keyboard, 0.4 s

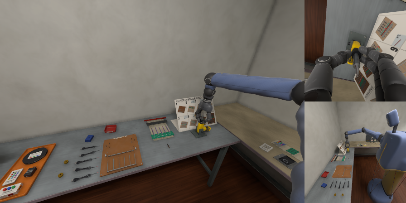R 417 572 763, -1 100 0, -49 -1 87, 17, tips 0 -20 176, 15 19 178, -15 20 178. Base. Head -16 27. Camera 1523, 0 46 89, 100 0 0

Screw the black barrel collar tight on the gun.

> a2 w1 e42 x14
